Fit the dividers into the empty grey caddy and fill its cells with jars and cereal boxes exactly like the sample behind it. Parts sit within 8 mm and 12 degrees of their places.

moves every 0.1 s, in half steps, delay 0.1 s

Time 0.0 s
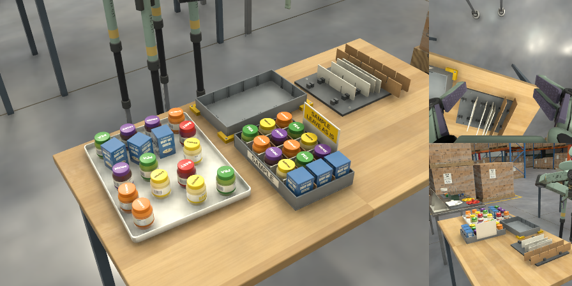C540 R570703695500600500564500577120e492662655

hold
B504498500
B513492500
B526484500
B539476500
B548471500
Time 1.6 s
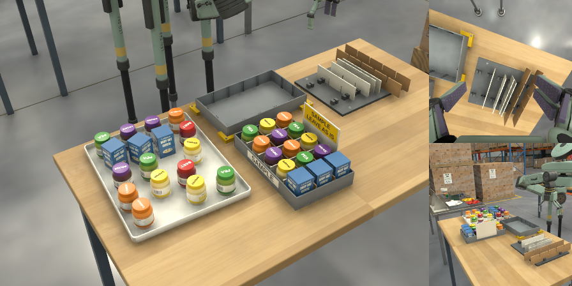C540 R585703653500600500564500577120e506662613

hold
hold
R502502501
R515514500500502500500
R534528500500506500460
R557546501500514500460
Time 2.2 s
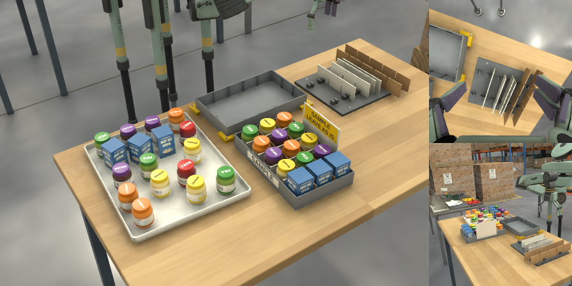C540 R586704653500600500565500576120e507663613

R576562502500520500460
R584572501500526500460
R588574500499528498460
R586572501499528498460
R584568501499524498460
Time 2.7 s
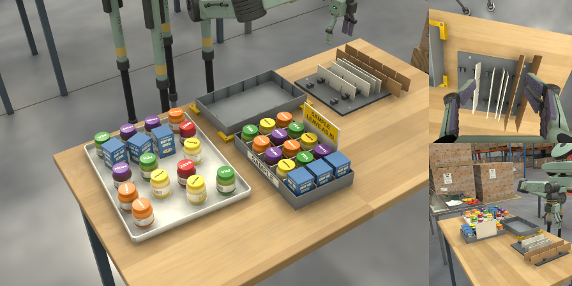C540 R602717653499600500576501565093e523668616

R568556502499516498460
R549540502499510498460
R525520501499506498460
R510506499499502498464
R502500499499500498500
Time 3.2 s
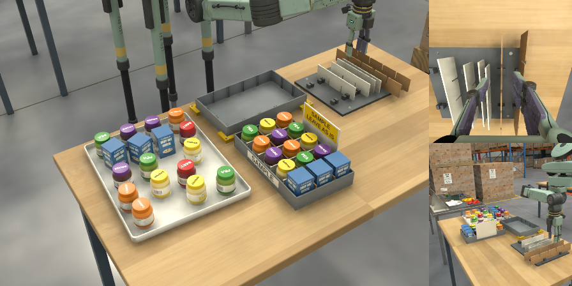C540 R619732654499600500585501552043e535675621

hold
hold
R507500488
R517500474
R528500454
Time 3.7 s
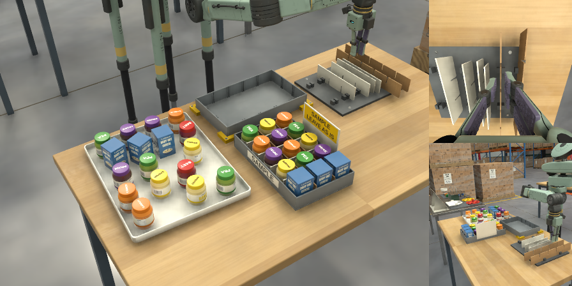C540 R620731653500600500585500552016e535675621

R535500443
R534502446
R526502461499498498500
R513500479
R504498493
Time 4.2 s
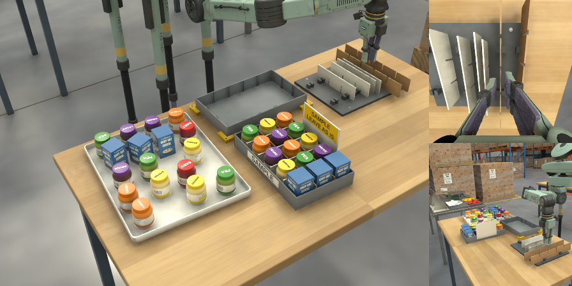C540 R627732641500600501585500553016e539677623

hold
hold
R500516500
R500534500
R500546500
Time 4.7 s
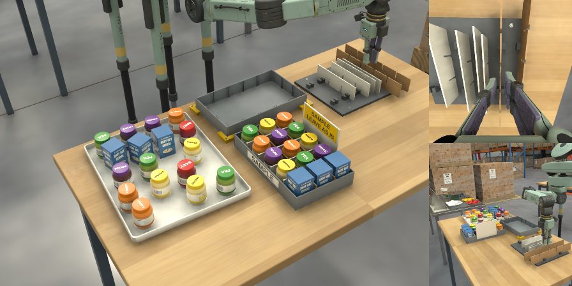C540 R628734640500600500585500553016e539678623

R500540500500502500484
R499524498
R500508500500500500500
hold
hold
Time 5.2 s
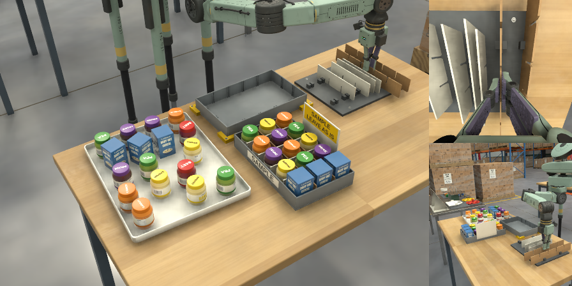C540 R628740640500600500585500553003e539681622

R500500500
hold
hold
R500496500
R500480500
R498456499
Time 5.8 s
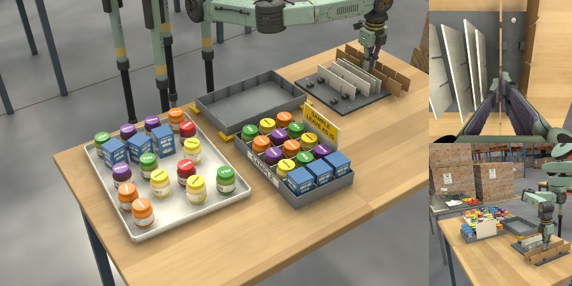C540 R628740640500600500585500553002e539681622

R486428496500502500500
R470416490500506500500
R441432485500514500500
R413460476500520500500
R395488471501528502500
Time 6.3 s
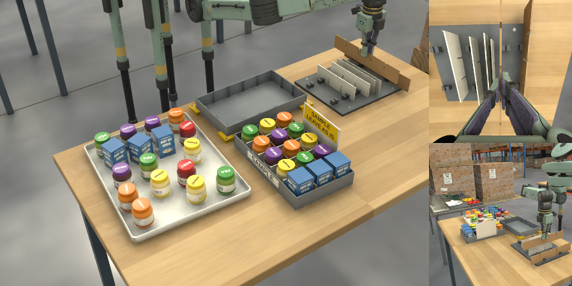C540 R621724638501600500587499549002e533673620

R388500469501534502500
R386504470501542502500e389478465
R384504471502550501500e389494467
R384504471502558501500e388510469
R386506470502564501500e389510478
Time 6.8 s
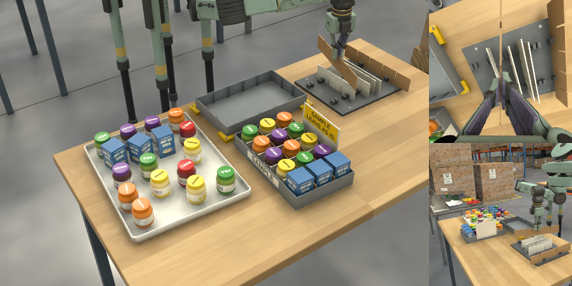C540 R594723631501600499598499519002e506668610

R388506469501568502500
R384504469501570502500
R388504469502568501500e386504503
R386506470502568501500e387522505
R386506470502564501500e383522515
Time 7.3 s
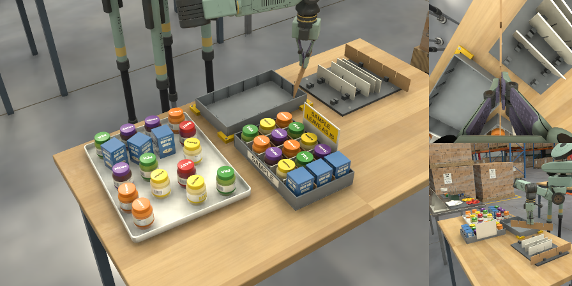C540 R565724623501600499592499462002e476668608

R388504469501556502500
R386504468501548502500
R389504471501538502500
R391506471501532502500
R398508473501526502500
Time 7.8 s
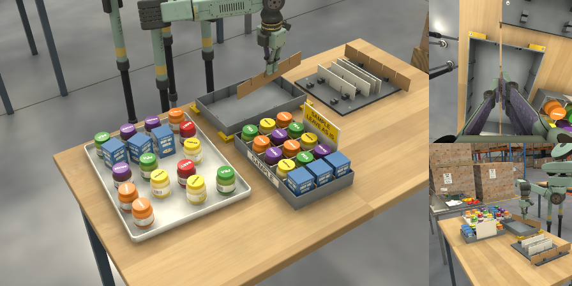C540 R536725615501600500565499424002e446672615

R420512478500516500500
R443516486500510500500
R472512492
hold
hold
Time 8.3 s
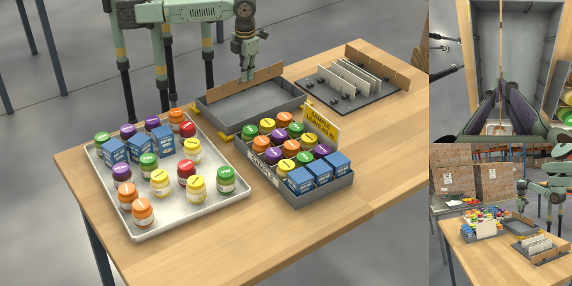C540 R518728611501600500553499415002e429676625

hold
R499502498503502497500
R499504498504502493500
R499510498
R500516500501500498500
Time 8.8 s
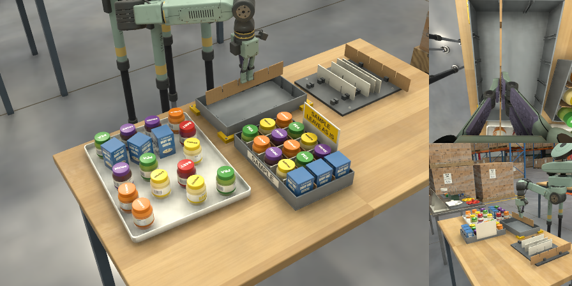C540 R518728610503600501553500415002e428677625

R498518499
R498516499
R498516499
R500520500
R500530500499500502500
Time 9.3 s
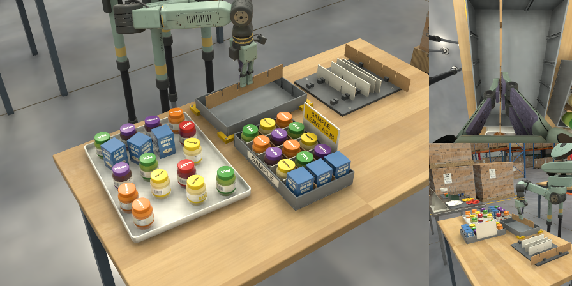C540 R517732610504600502553500415002e427680625

R502536501497500505500
R502540501495500506500
R503536503
R502520501499500502500
hold
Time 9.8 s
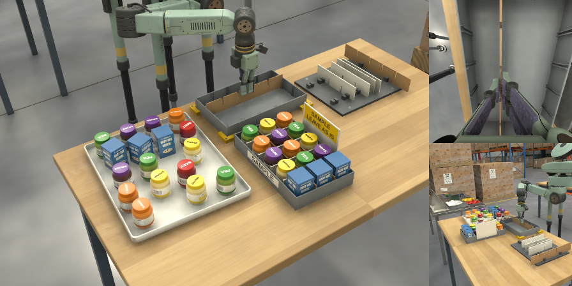C540 R518741610501600500553500415002e428682623

R500502500
hold
R500502500500500500510
R500502500500500500508
hold
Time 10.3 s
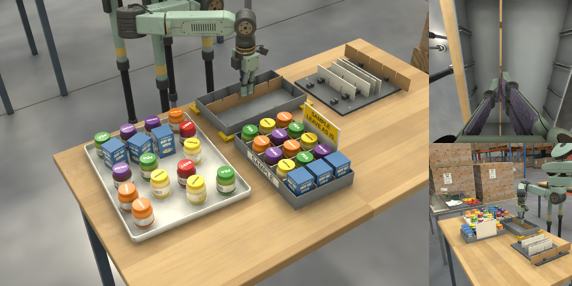C540 R518742610500600500553500415006e429682623

hold
R500496500
R500478500
R502456501
R509430503500498500500
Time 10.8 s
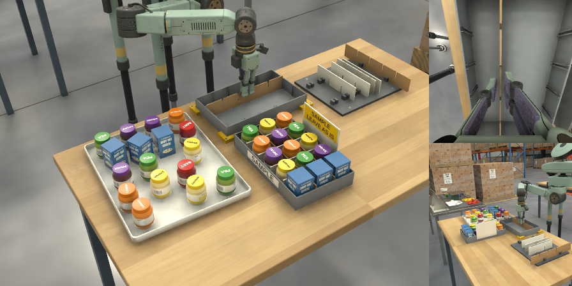C540 R518739610500600500553500415014e429681623

R525416507500496500500
R555430517500490500500
R583458527500484500503
R602488534501478502500
R609502536500472500500
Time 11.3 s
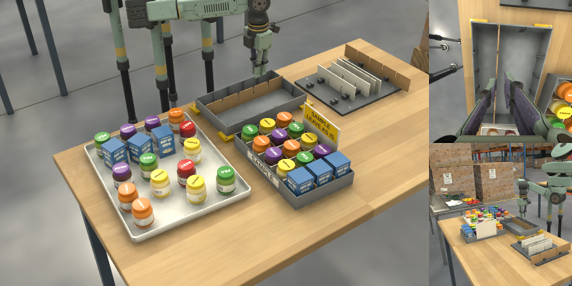C540 R531724614500600500560500420017e438672619

R612508537500466500500
R611510535499460498500
R611510535499454498500
R611510535499448498500
R609508536500442500500
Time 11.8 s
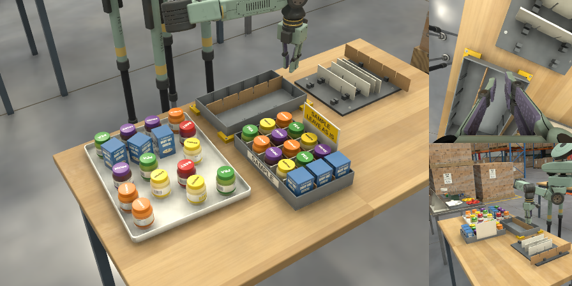C540 R559726623499600500583500444017e468671608

R612508537502436499500
R614508536501432498500
R611510535499432498500
R611510535499436498500
R609508534499442498500
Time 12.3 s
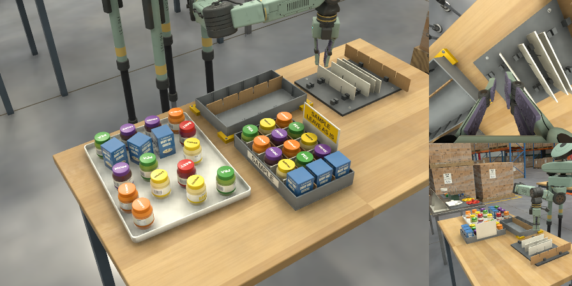C540 R587728633499600500600501498017e499675606

R609508534499448498500
R611508535499454498500
R613510534499460498500
R611510533499466498500
R611508533499472496500
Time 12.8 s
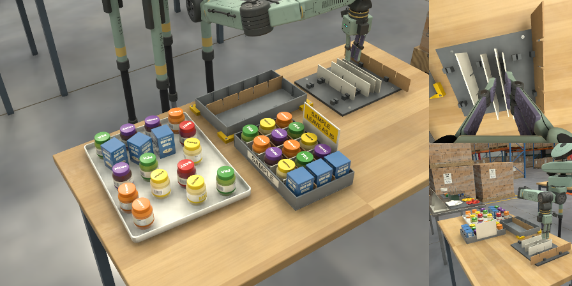C540 R615730642499600500592501538017e527679615

R606508532499480496500
R587508526499486498500
R562506517499492498500
R531502507
hold
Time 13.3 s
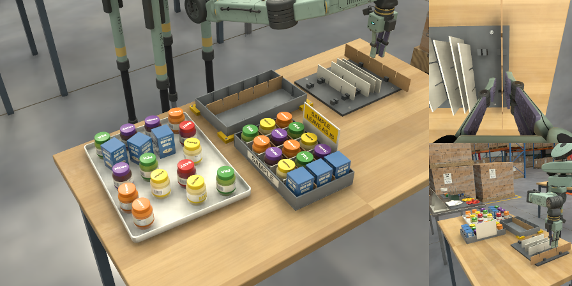C540 R637732649499600500586500551017e548682631

hold
hold
R500508494500498500500
R501518491500496500500
R500530494
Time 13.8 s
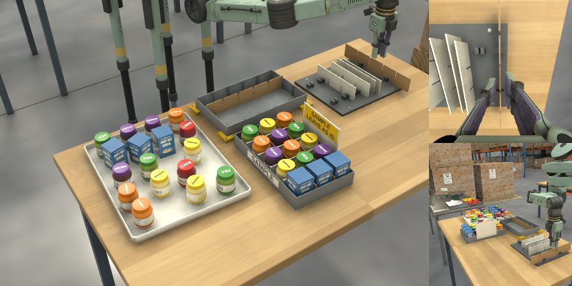C540 R637732649500600500586500552017e549682631

R499536498
R500536500
R500528500500500500483
R500516500
hold
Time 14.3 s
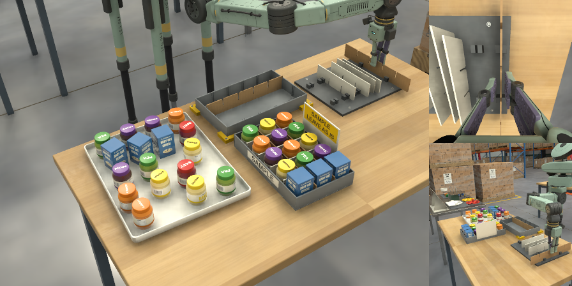C540 R637740648500600500585500553014e549686630

hold
hold
hold
hold
hold
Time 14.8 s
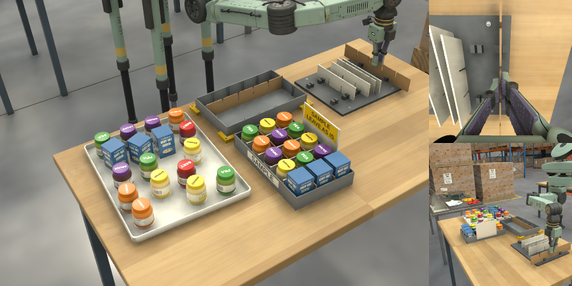C540 R637741648500600500585500553002e549686630

R500496500
R500480500
R498456499
R493426496500502500500
R479408492500504500500
R452422479500508500500
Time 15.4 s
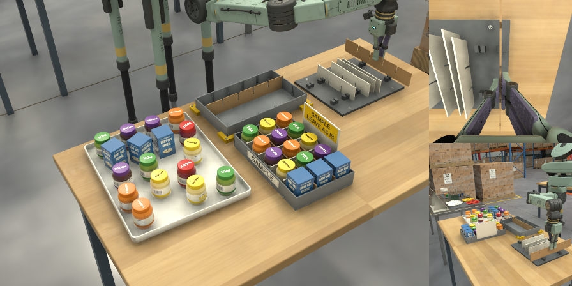C540 R637733648500600500585500552002e548682631

R425448466500514500500
R406478453501522502500
R397494452501528502500
R393504451501534502500
R393506451502540501500
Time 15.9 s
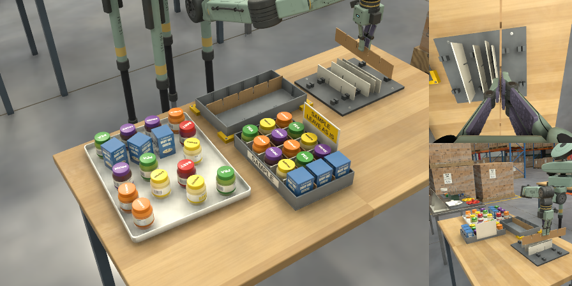C540 R618721639501600499592500539002e531675619

R391506452502548501500
R393504451501552502500
R391504452501560502500
R393506451502566501500
R392506449502568501500
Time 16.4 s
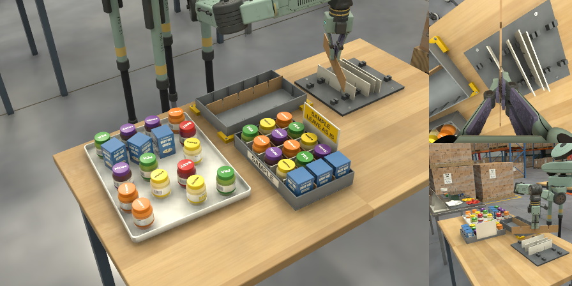C540 R591721627501600499600499498002e504673608

R393504451501568502500
R391504450501566502500
R393504451501560502500
R396504452501552502500
R393504451501548502500
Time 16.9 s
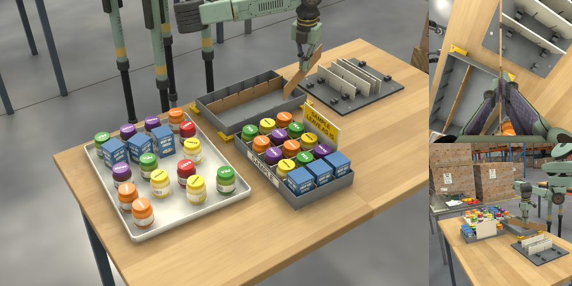C540 R564722614501600500583499444002e474671607

R394502453500540500500
R394504453500534500500
R398506454501528502500
R407510457501522502500
R431520467501514502500e441510526
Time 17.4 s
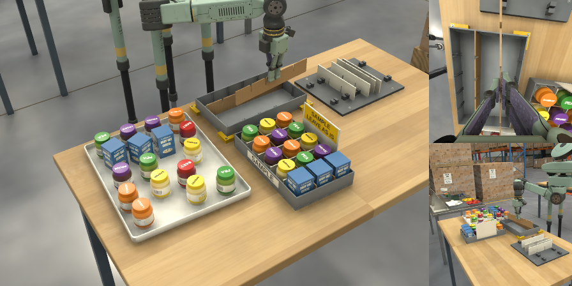C540 R537723602501600500559499419002e448672614

R456526480500508500500e463510517
R480520489
R493508498
hold
R500500500
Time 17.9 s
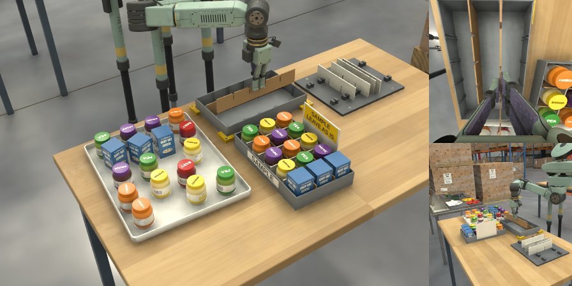C540 R527728597501600500553500415002e439674618

hold
R498502499503500497500
R496504499504500493500
R496510499
R498516501501500498500
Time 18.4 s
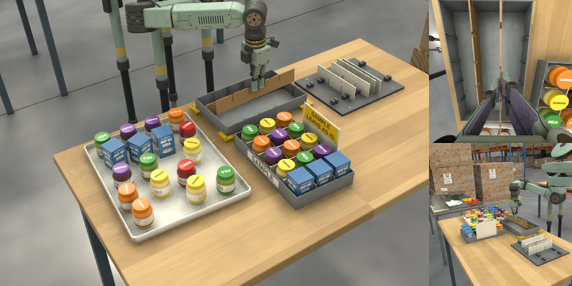C540 R526728597503600502553500415002e437676618

R500518500
R498516499
R498516499
R500520500
R502530501499500502500
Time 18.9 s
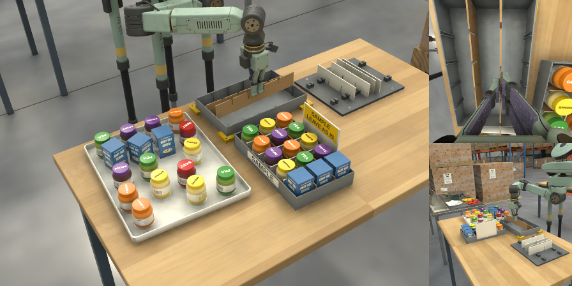C540 R526733597504600502553500415002e436678618

R502538501497500505500
R502540501497500505500
R502536501497500505500
R501522502
hold
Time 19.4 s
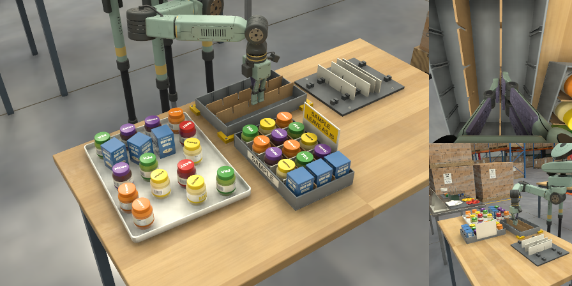C540 R526742597500600500553500415002e438681617

R500500500
hold
R500500500500500500510
R500500500500500500508
hold
hold
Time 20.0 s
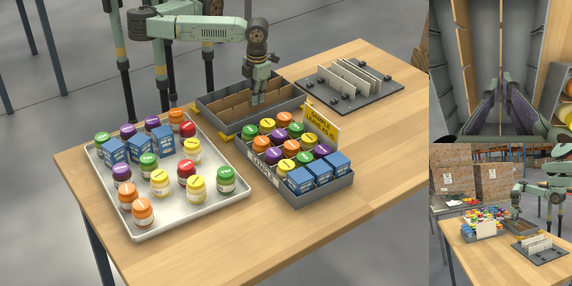C540 R526742597500600500553500415009e438681617

R500496500
R500478500
R502456499
R507430504500506500500
R521414508500514500500
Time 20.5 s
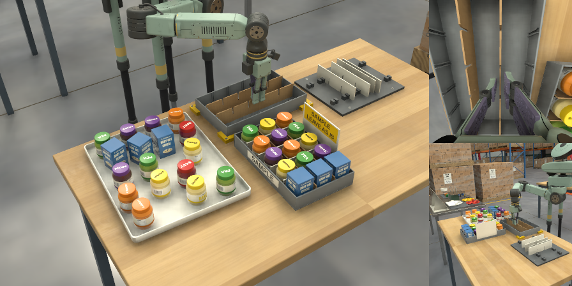C540 R526738597500600500553500415014e438679617

R548426519500530500500
R575460527500546500503
R597490535500560500503e584476468
R608506540500568500500e597494462
R607516541500570500500e598500466
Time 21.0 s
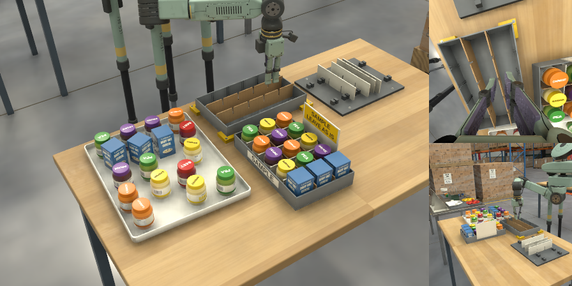C540 R540724603500600500524500403017e451668614

R607516541499572498500e601510469
R609516542499574498500e606506476
R608516540499574498500e607500486
R606514539499572498500e605512489
R607514541499570498500e607516494
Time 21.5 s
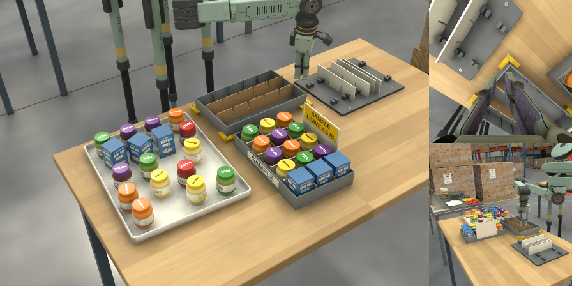C540 R568728613499600500462500407017e478669607

R608516540499570498500
R602516538499564498500
R583510531499548498500
R559508522499530498500
R532504509499514498500
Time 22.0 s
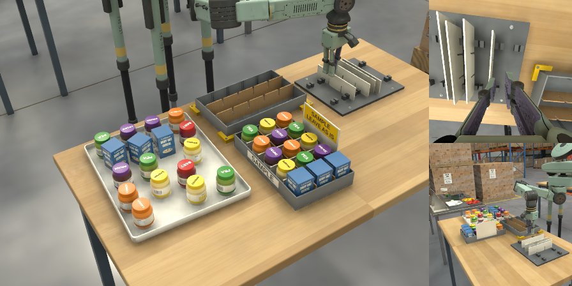C540 R593731623499600500419499441017e505670609

hold
R500500500
R498500501
hold
hold
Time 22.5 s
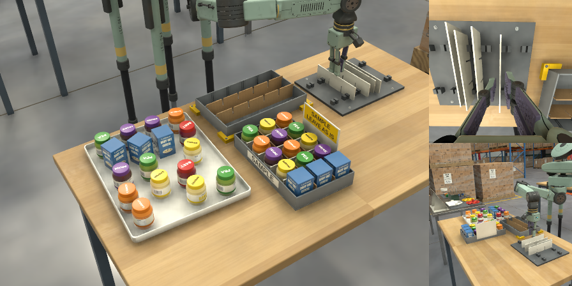C540 R598732624500600500416500446017e508670610

R500516500500502500500
R502532499
R502544499
R500538500
R498524501
hold
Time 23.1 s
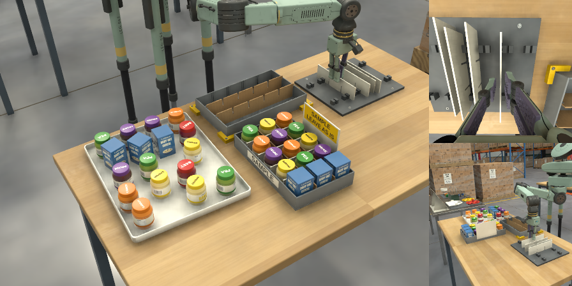C540 R598739624500600500415500447017e509673609

hold
R500500500500500500483
hold
hold
hold
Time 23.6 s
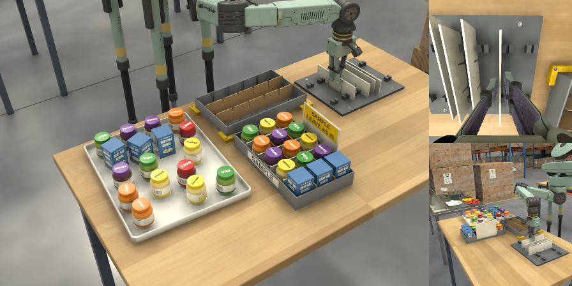C540 R598740624500600500415500447008e509674609

hold
hold
hold
hold
R500496500
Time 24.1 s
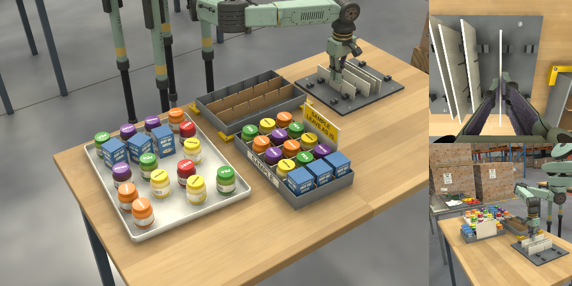C540 R598740624500600500415500447002e509674609

R500480500
R498458499
R482436495
R462428486e460472500
R434442476e435502484
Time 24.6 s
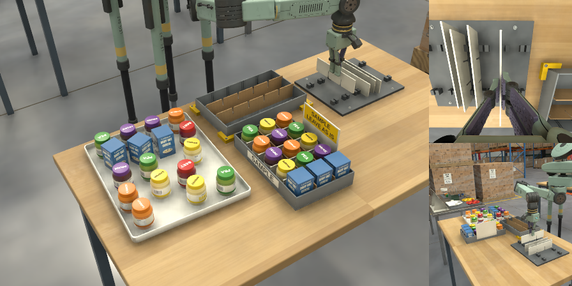C540 R595731624500600500415500447002e507670610

R411470469e414514480
R395490463e397514483
R392496462
R393500464
R392502462
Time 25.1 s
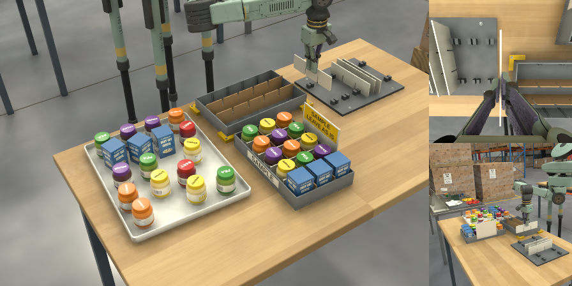C540 R572724615501600499415500447002e485671606

R392502462
R390502461
R393500464
R395500463e401504532
R392500462e403502540
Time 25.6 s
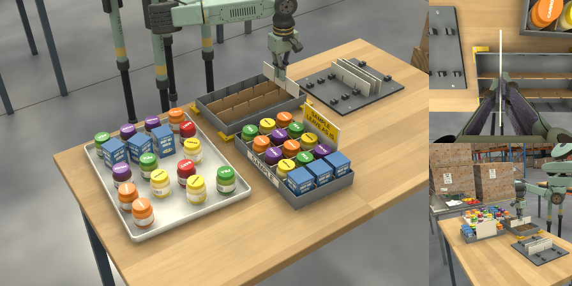C540 R545724606501600500415500447002e457673610

R393500464
R395502463
R394502461
R397502463
R402504465
